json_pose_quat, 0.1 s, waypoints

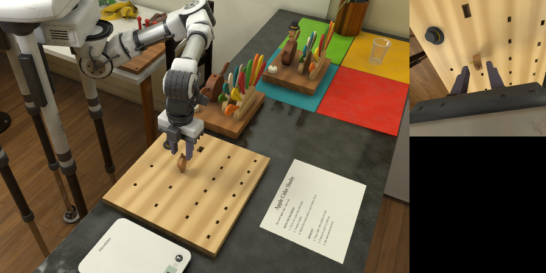R 567 -332 102, 0 0 -100, 92 -39 0, 36. Base. Camera 691 -1056 844, -6 73 -68, 99 10 2
{"arm": {"position": [0.567, -0.332, 0.102], "rotation": [0.000, 0.833, 0.553, 0.001], "gripper": 0.036}, "base": [0.000, 0.000, 0.000]}

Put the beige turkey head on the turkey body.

{"arm": {"position": [0.567, -0.332, 0.082], "rotation": [0.001, 0.831, 0.556, 0.001]}}
